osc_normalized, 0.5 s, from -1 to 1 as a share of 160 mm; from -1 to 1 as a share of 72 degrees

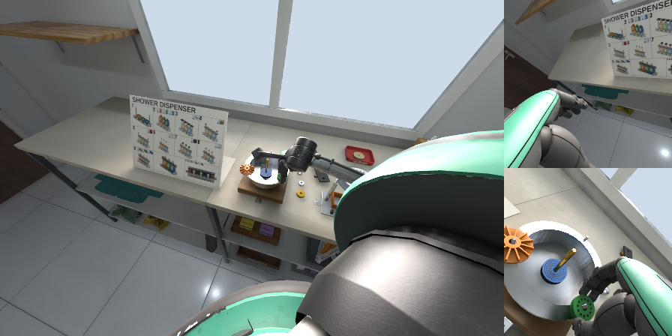R 355 -349 104, 1 0 -100, 77 -63 1, 28, tips 15 24 124, 24 66 125, 6 67 125, -10 41 64, -21 39 58. L 380 196 391, 0 0 -100, -100 0 0, 96, tips 15 12 123, 21 -106 124, 4 -106 125, -13 -107 122, -28 -104 102. Base. Head -32 45. Camera 82 -43 554, 58 -37 -72, -53 -85 2

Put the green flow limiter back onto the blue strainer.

[0.083, 0.015, 0.325, 0.000, 0.000, 0.000, 0.74, 0.000, 0.000, 0.000, -0.001, -0.014, 0.002, 0.002, -0.017, -0.004, 0.001, 0.001, -0.027, 0.003, 0.002, -0.014, 0.000, 0.000, 0.000, 0.000, 0.000, 0.000, -1.00, 0.000, 0.000, 0.000, 0.000, 0.000, 0.000, 0.000, 0.000, 0.000, 0.000, 0.000, 0.000, 0.000, 0.000, 0.000, 0.000, 0.000, 0.000, 0.000, 0.000]
